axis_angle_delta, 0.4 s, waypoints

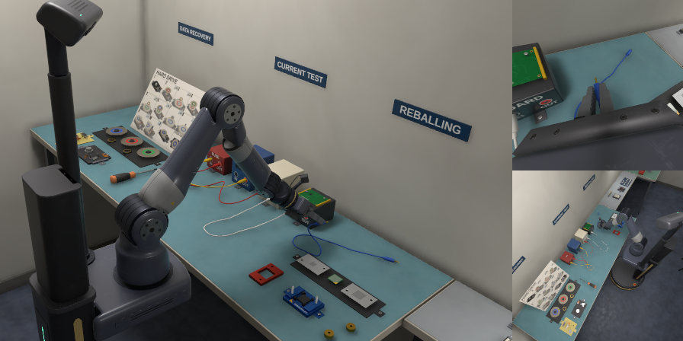R 635 -122 86, 66 -44 -60, -25 -89 38, 10. Base. Camera -516 -1078 1018, 59 66 -46, 76 -64 6

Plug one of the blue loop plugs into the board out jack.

position: -2.5 7.9 -0.5; rotation: -0.40 0.02 0.91 16.7; gripper: 0.0
base: 0.0 0.0 0.0
